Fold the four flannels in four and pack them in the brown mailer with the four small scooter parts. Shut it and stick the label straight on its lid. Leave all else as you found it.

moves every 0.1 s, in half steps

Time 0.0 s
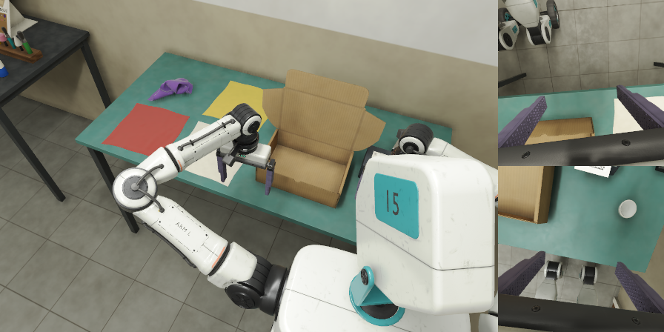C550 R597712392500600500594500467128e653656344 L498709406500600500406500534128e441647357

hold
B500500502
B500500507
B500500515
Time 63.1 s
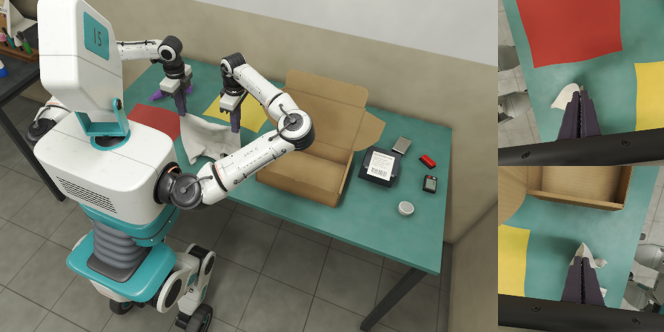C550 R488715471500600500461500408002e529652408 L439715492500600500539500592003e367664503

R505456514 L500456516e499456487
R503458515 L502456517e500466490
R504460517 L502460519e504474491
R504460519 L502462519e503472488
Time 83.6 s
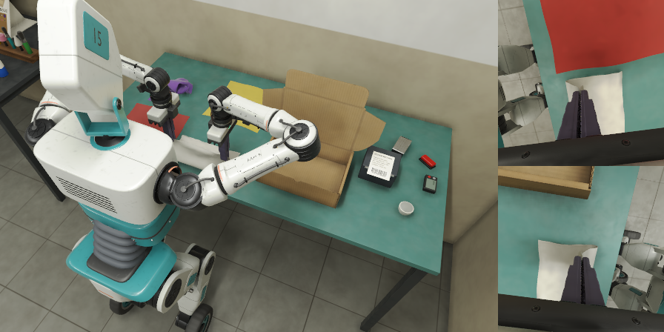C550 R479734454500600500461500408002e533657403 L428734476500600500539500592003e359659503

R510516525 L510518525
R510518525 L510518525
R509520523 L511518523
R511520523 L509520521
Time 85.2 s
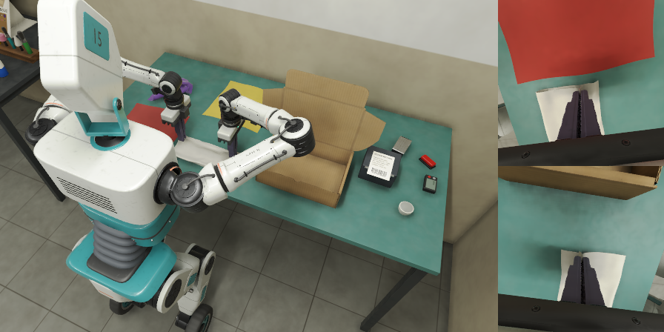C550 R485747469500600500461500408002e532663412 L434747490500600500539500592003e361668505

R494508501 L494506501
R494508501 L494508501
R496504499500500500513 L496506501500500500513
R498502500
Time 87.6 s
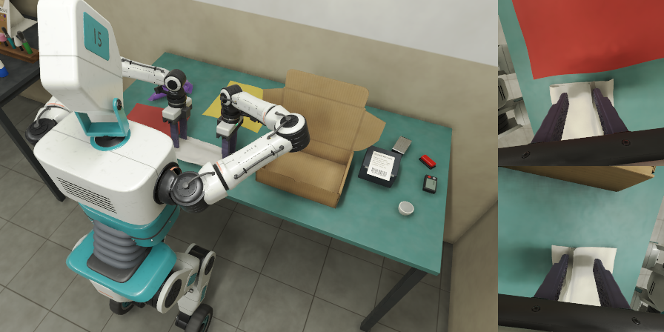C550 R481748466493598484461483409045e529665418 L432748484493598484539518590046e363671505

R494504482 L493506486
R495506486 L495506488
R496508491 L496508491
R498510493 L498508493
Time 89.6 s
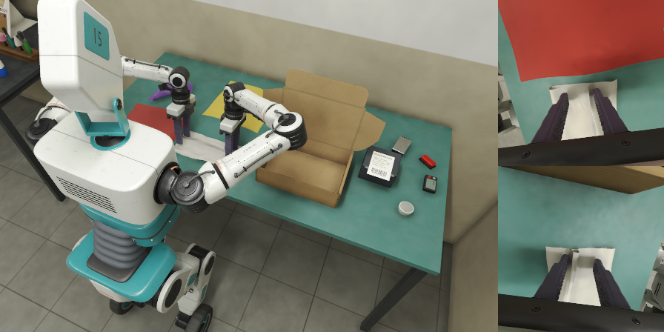C550 R483749472493598484461483409045e528667421 L435749491493598484539518590046e365672505

R501488504
R501496502
L502500500
hold
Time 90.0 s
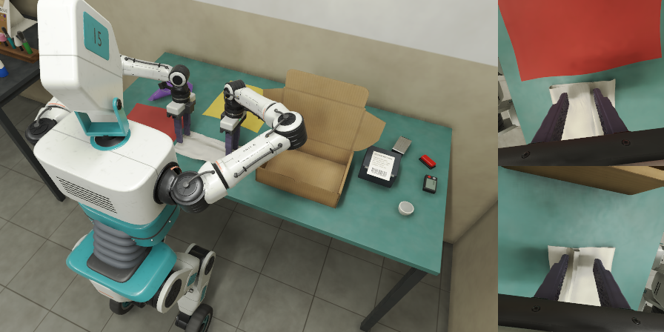C550 R484748473493599484461483409045e528666421 L435748492493598484539518591046e365672505

R500500500500500498491 L502500500502500499489
R501498502509500496500e502486490 L502498509511500496500
R503496505518500492483 L504494517518500492478
R503494505523500489500 L506494516523500489500
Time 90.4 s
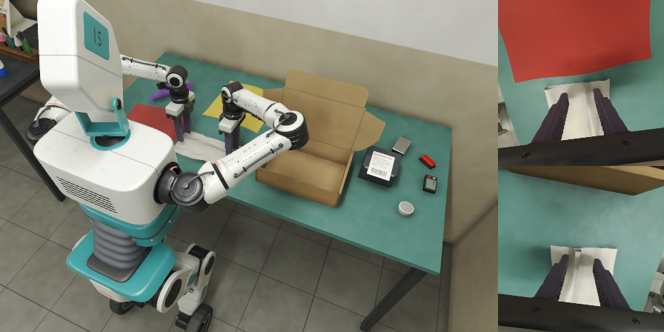C550 R484747473497600493461493408033e528664419 L436747494497600493539507592038e364670505

R501496504523500491500 L505496514521500491500
R501498504514500495500 L502498507514500495500
hold
hold
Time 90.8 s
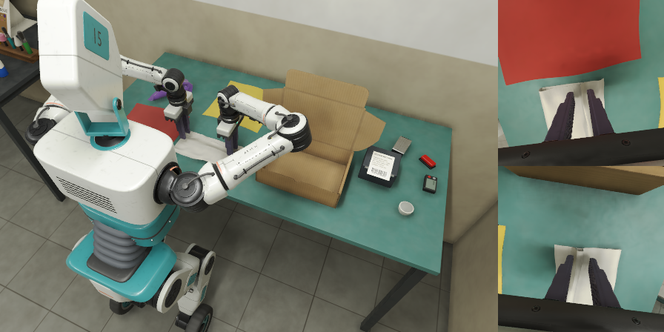C550 R484747474501600502461502408028e530662416 L436747495501600502539498592024e363668505

R500500500500500500496 L500500500500500500495
L500500500
hold
hold
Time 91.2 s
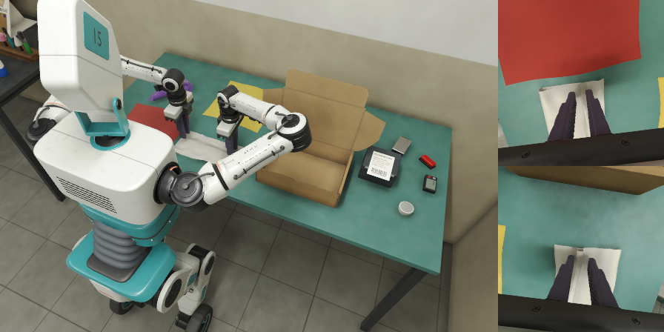C550 R484747474501600502461502408024e530663416 L436747495501600502539498592019e363668505

hold
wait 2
R500506500 L500506500
R500512500 L500512500
R500518500 L500518500
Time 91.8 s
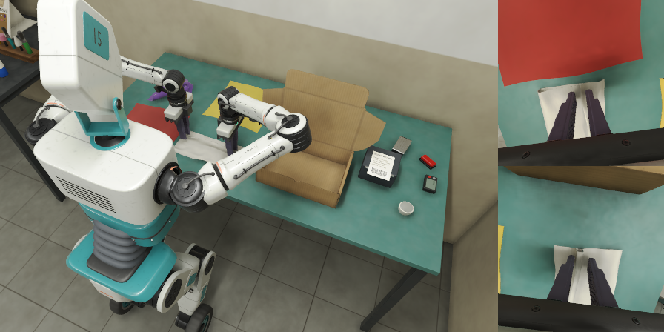C550 R484749474501600502461502408024e530663416 L436749495501600502539498592019e363669505

R500522500 L500522500
R500520500 L500520500
R500514500 L500514500
hold
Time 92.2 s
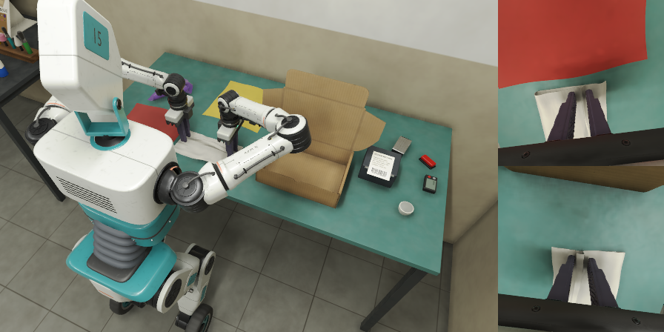C550 R484752474501600502461502408024e530665417 L436752495501600502539498592019e363671505

R500504500500500500506 L500504500500500500505
R502504500 L500504502
R503504503500500500512 L501504502500500500510
R504504507 L502504507
R504504507500500500507 L502504507500500500506e502496499
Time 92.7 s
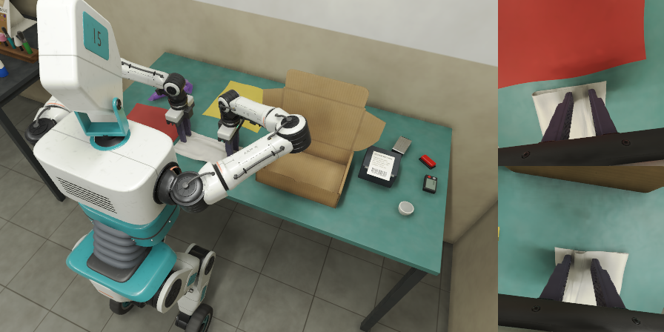C550 R485752475501600502461502408037e530665417 L437752496501600502539498592029e363671505

R504504509500500500500 L502504507
R504504509500500500507 L502504507500500500505
R504504509 L502504507
R502504507 L501504504500500500497
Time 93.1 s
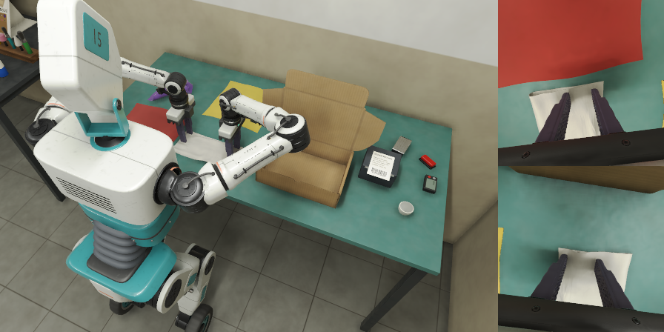C550 R485752476501600501461502408050e529665418 L437752497501600501539498592039e364670505

L501504504
R501502502
R501496502 L500496502
R501488502 L500488502
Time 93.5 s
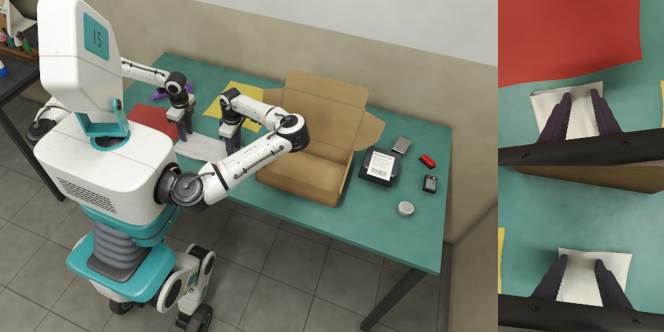C550 R486752477501600501461502408050e529665418 L437752497500600501539499592036e364670505

R500474500 L500474500
R498466500 L500466500
R500476500 L500476500500500500503
hold
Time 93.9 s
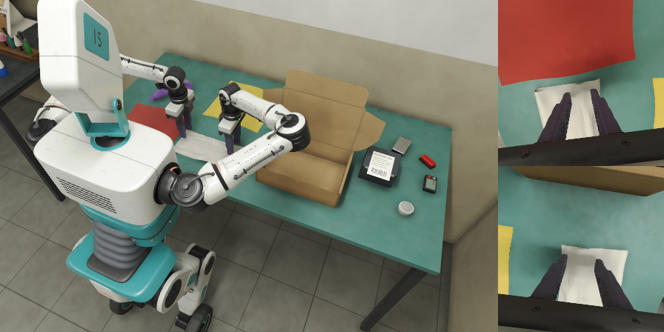C550 R486746477501600502461502408050e529663417 L437746497501600502539498592036e363668505

hold
hold
hold
hold
hold
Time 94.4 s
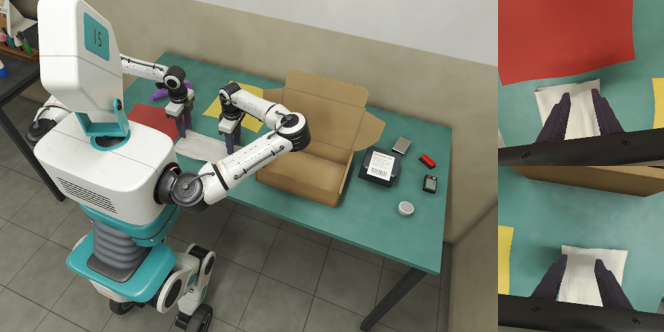C550 R486746477501600502461502408050e529663417 L437746497501600502539498592039e363668505

R499492498498486500497 L495492505
R497482495498474501496e496488501 L489484510
R497480497498470501500 L487480513498500500500
R497486497498468500500 L487480513
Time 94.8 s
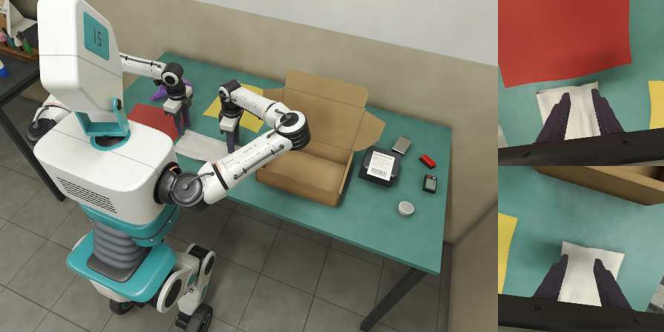C550 R485743476500600500475500403046e529662416 L435743499501600501539499592039e361667505

R499494498498466500500 L486482517498500501500
R499498496500466500500 L484482517
R499500496500466500500 L483484519
R497500495500466500500 L482484523
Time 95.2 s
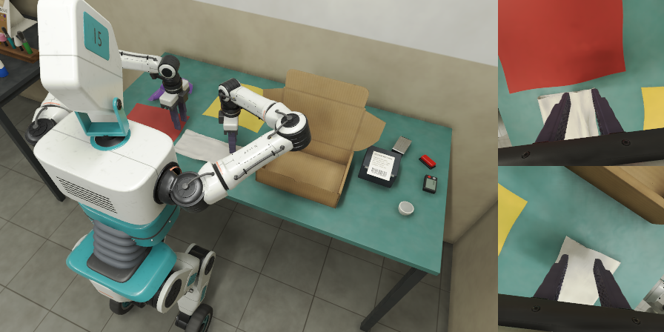C550 R485743475500600500501500400046e529662416 L432740503500600500539500592039e357666505

R497500497500466500500 L482484524
R497502497500466500497 L482484524
R497502495500466500500 L481486526e482490498
R499500496500466500500 L481486528
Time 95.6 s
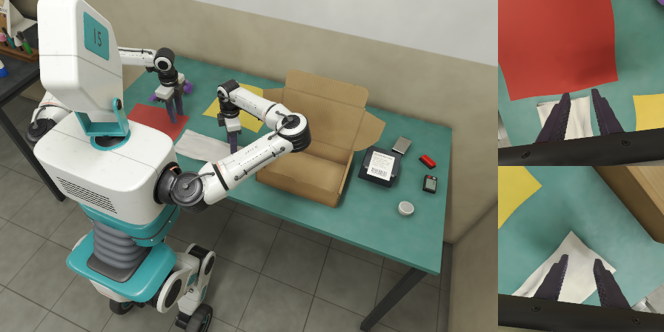C550 R484743475500600500527500404046e530663416 L428736508500600500539500592039e353664505

R499500498500466500497 L478486532
R497500497500466500500 L478486534
R497500495500466500500e500498498 L478488534
R499502496500466500500 L477486536
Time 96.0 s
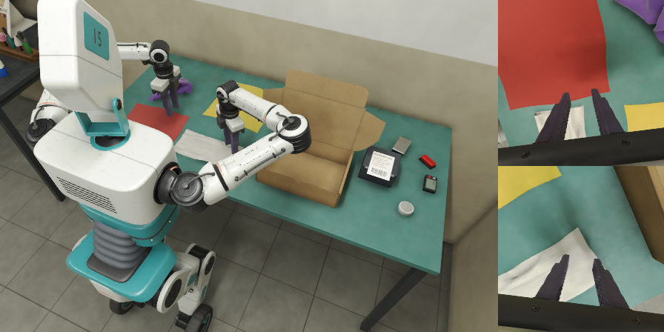C550 R484743474500600500551500414043e530664416 L423733515500600500539500592039e349664505

R499502496500464500500 L477486538
R497502497500464500500 L476488540
R497502497498466500500 L476490541
R497502495498466500500 L473490545
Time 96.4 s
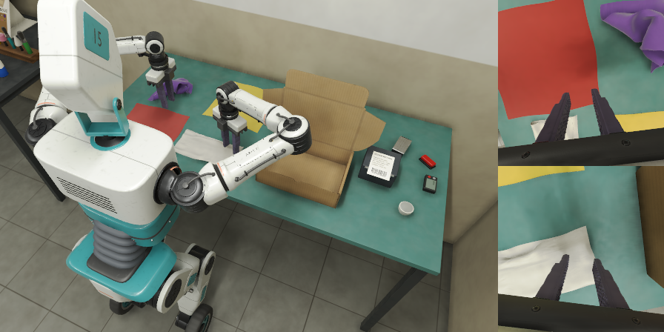C550 R483743473500600500572500431043e530665416 L418730524500600500539500592039e345664504

R497502495500466500500 L472490547
R497502495500466500500 L472490547e490494498
R497502495500466500500 L472492549
R497502497500468500500 L472492547
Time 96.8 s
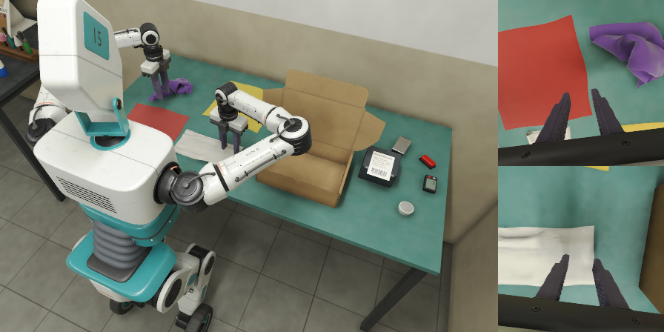C550 R482744472500600500588500452043e531666415 L412728535500600500539500592039e343664504

R499502498500480500500 L483496529
hold
L500500500
hold
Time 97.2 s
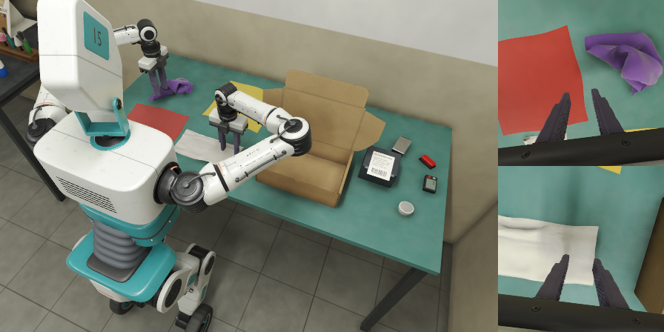C550 R482744472500600500592500460043e531666415 L410728538500600500539500592039e343664504

R500502500
R502512500
R504524501e500504502
R504526499
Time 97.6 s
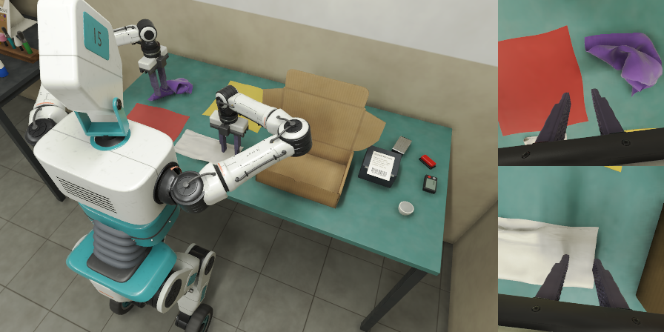C550 R483747472500600500592500460043e531667415 L410728538500600500539500592039e343664504

R504522499
R502518500
R502516500
R500514500
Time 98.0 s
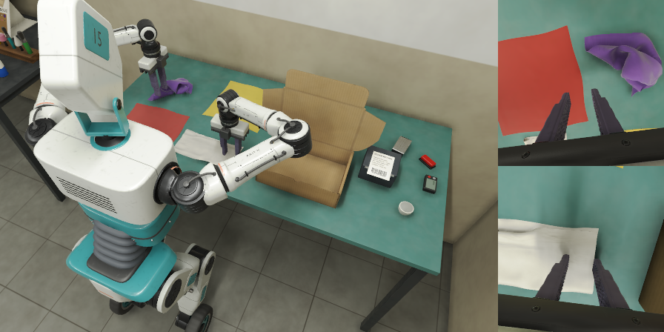C550 R483751472500600500592500460043e531668416 L410728538500600500539500592039e343664504

R498512500
R500508500
R500504500500500500497
R500504500500500500508
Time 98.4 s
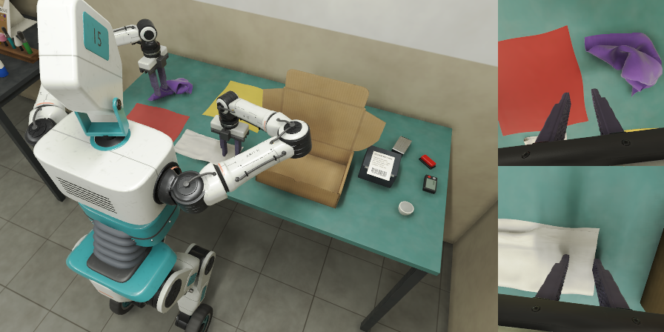C550 R483752472500600500592500460043e531669416 L410728538500600500539500592039e343664504

R500504500500500500490
R500504500500500500494
hold
hold
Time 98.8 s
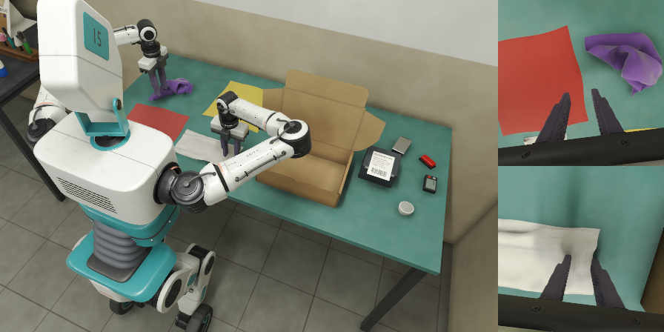C550 R483752472501600500592499460034e531669416 L410728538500600500539500592039e343664504

hold
R500504500500500502503
R500504500500500502496
R500504498500500500500
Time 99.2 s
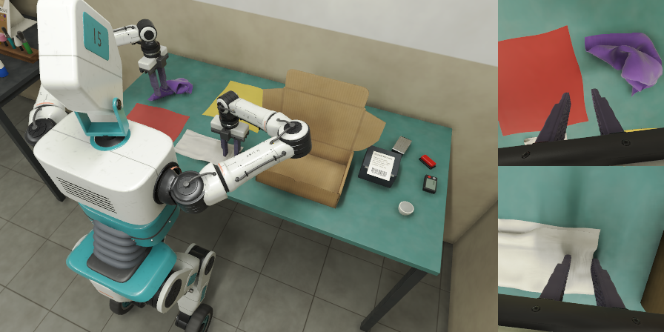C550 R483752472500600500592500460036e531669416 L410728538500600500539500592039e343664504

hold
R500504498500500500493
R500504498500500500504
R500504500
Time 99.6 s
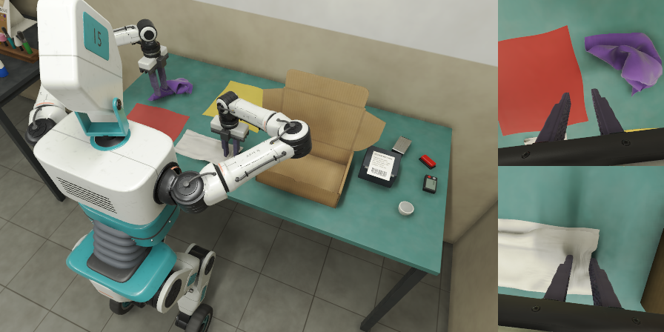C550 R483752472500600500592500460030e531669416 L410728538500600500539500592039e343664504

hold
R500504500500500502495
hold
R500504500500500500500
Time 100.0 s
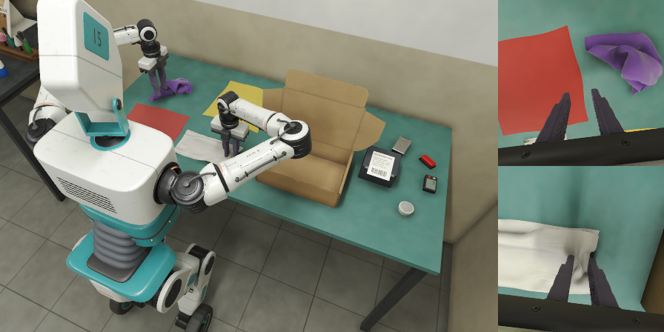C550 R483752472500600500592500460025e531669416 L410728538500600500539500592039e343664504

hold
hold
R500504500500500500494
hold
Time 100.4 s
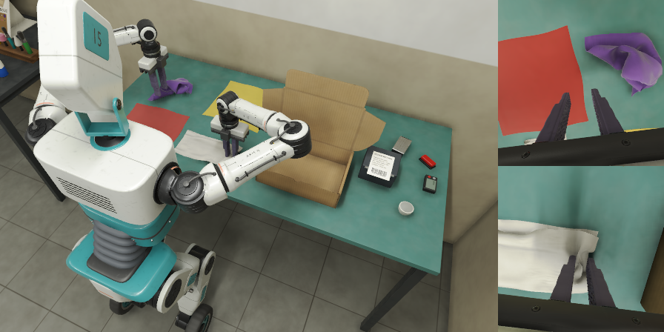C550 R483752472500600500592500460020e531669416 L410728538500600500539500592039e343664504

hold
R500504500500498502494
hold
R500504500500500500500
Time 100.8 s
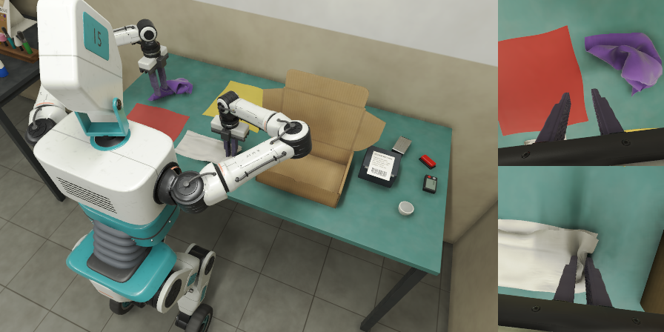C550 R483752472500600500592500460014e531669416 L410728538500600500539500592039e343664504

hold
R500504498500500500495
hold
hold
hold
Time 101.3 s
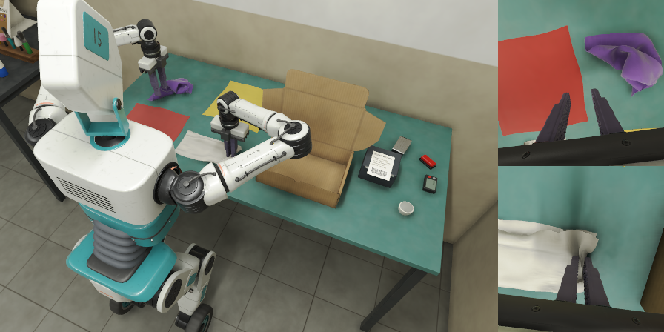C550 R483752472500600500592500460010e531669416 L410728538500600500539500592039e343664504

R500504500500500500496
hold
R500504498498500500503
hold
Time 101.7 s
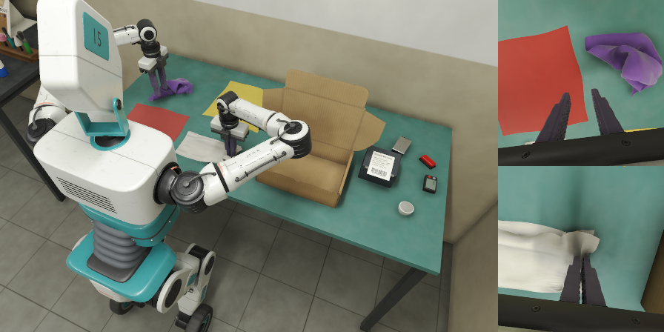C550 R483752472500600500592500460004e531669416 L410728538500600500539500592039e343664504

R500504498500500500495
hold
hold
hold
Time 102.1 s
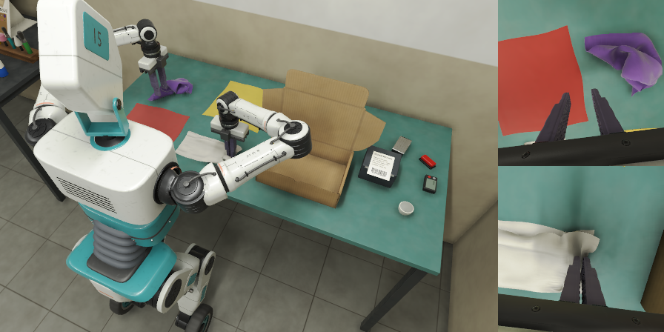C550 R483752472500600501592500460004e531669416 L410728538500600500539500592039e343664504

hold
hold
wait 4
R498496500
R496488501
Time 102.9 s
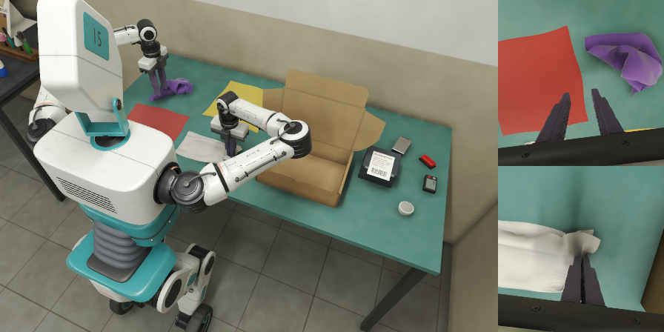C550 R483752472500600500592500460002e531669416 L410728538500600500539500592039e343664504

R493482504
R490480506
R486478505
R484478506
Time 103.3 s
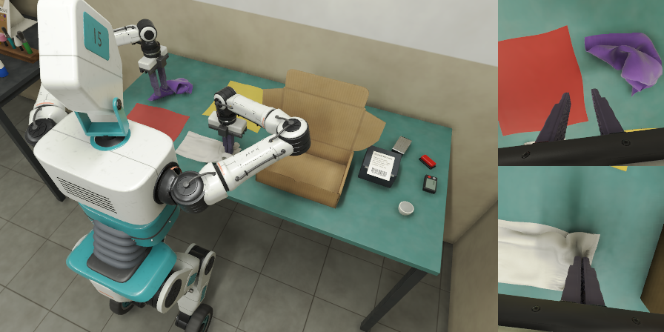C550 R481748473500600500592500460002e530667417 L410728538500600500539500592039e343664504

R482478508
R477478509
R475476510
R474478512
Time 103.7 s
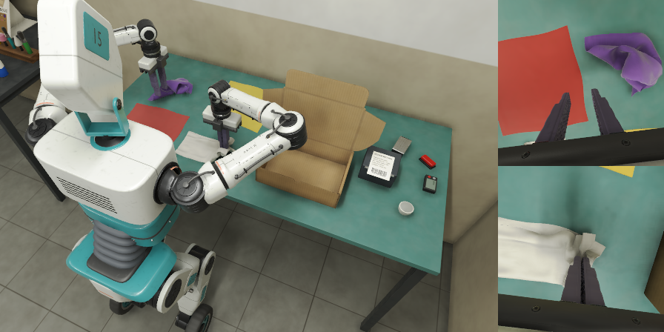C550 R476743475500600500592500460002e527665421 L410728538500600500539500592039e343664504

R484486508
hold
hold
hold
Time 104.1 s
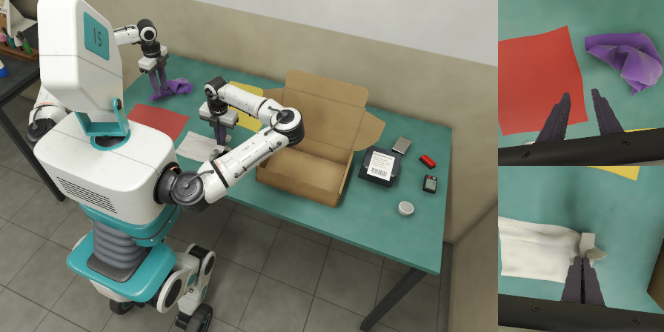C550 R474741476500600500592500460002e526664422 L410728538500600500539500592039e343664504

hold
hold
R514510493e507498489
R528520488
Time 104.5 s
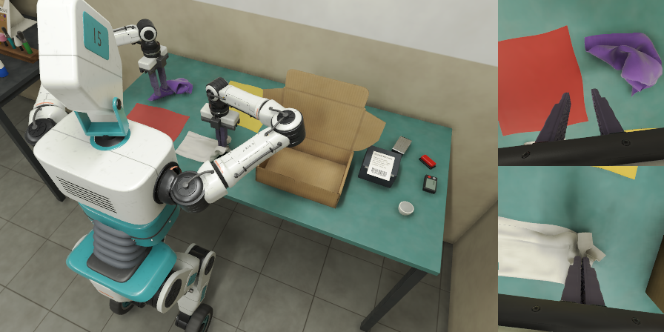C550 R476742475500600500592500460002e527664421 L410728538500600500539500592039e343664504

R530522487
R528522488
R523520491
R518520492
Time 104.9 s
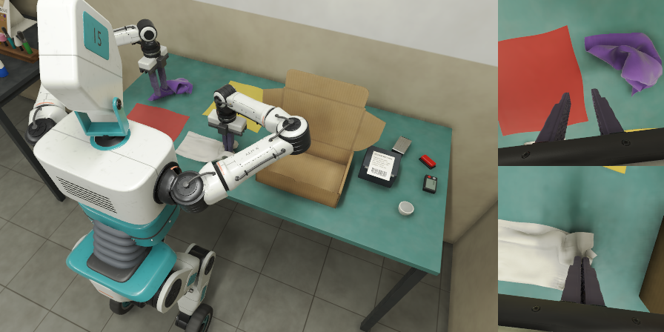C550 R482747472500600500592500460002e530666417 L410728538500600500539500592039e343664504

R514520493
R510518494
R509518496
R509518496
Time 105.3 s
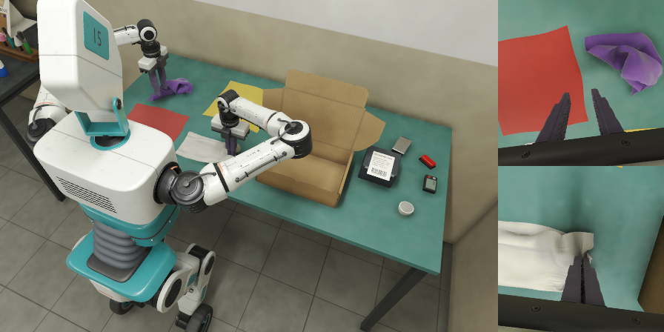C550 R484751471500600500592500460002e532669415 L410728538500600500539500592039e343664504

R507514498
R502510499
hold
R502506499498500500510
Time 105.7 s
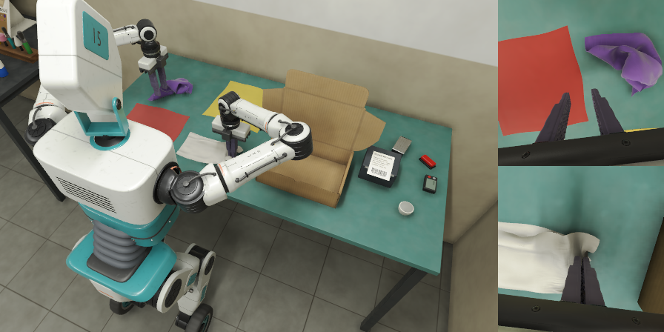C550 R484752471500600501592500460002e532669415 L409728538500600500539500592039e343664504

R502506499498500500506
hold
hold
hold
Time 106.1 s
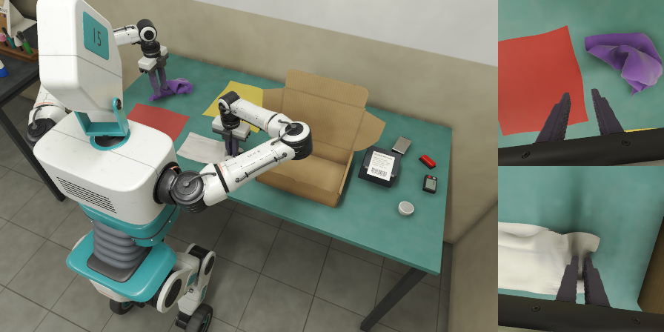C550 R485752471500600500592500460008e532669415 L410728538500600500539500592039e343664504

hold
R500506500500500500507
hold
hold
hold
